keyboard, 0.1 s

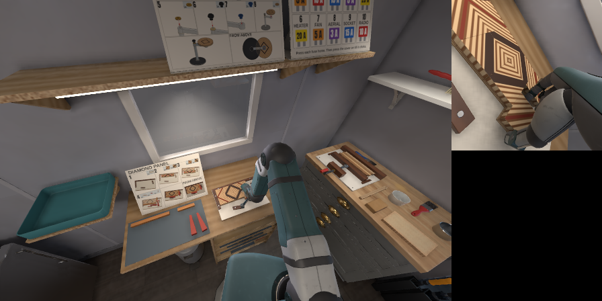R 139 899 498, 22 97 9, -40 0 92, 40, tips 15 9 124, 15 85 126, 6 43 72. Base. Camera 942, 0 70 71, 100 0 0

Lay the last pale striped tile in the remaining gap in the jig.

> d1 r2 i4 x1
